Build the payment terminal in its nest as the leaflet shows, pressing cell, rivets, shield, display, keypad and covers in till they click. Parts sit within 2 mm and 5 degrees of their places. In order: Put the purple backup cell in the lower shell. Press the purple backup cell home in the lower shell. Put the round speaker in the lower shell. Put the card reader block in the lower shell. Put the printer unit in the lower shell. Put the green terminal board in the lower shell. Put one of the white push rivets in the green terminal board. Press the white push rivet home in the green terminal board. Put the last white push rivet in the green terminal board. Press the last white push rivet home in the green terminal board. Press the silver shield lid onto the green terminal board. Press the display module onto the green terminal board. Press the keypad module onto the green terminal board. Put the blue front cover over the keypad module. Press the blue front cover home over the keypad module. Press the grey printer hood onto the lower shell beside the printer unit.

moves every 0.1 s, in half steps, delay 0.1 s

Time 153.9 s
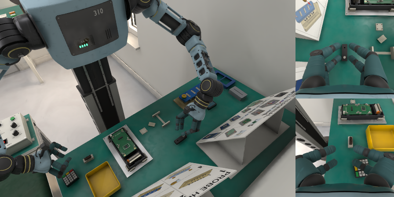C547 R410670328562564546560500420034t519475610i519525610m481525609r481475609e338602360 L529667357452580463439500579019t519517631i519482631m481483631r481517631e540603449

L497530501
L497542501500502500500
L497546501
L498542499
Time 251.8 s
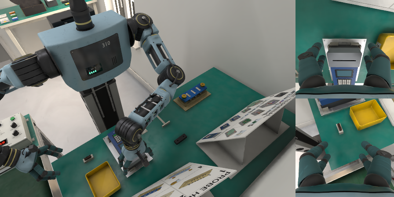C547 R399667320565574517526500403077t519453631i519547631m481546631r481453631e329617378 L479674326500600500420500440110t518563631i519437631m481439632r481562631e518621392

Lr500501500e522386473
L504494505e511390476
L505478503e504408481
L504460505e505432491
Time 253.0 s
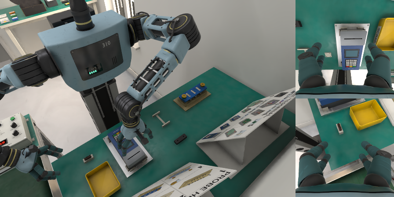C547 R399667320565574517526500403077t519453631i519547631m481547631r481453631e329617378 L479657340500600500419500441110t518563631i519437631m481437631r481563631e525569393

L507472552e489438533
hold
hold
hold
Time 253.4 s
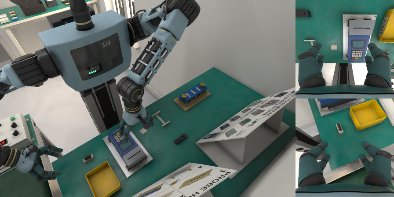C547 R399667320565574517526500403077t519453631i519547631m481546631r481453631e329617378 L481652349499600500420499440110t518563631i519437631m481437631r481563631e523556399

L500498504
hold
hold
hold
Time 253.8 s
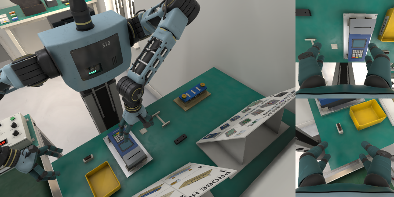C547 R399667320565574517526500403077t519453631i519547631m481547631r481453631e329617378 L481651350499600501420500440110t518563631i519437631m481437631r481563631e523555399

hold
hold
hold
hold
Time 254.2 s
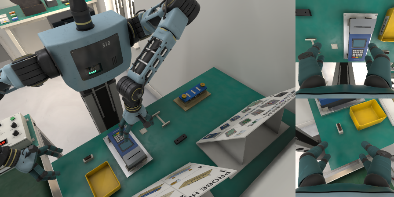C547 R399667320565574517526500403077t519453631i519547631m481547631r481453631e329617378 L481651350499600501420500440110t518563631i519437631m481437631r481563631e523555399

hold
hold
hold
hold
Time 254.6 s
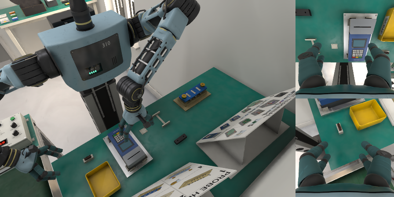C547 R399667320565574517526500403077t519453631i519547631m481547631r481453631e329617378 L481651350499600501420500440110t518563631i519437631m481437631r481563631e523555399

done
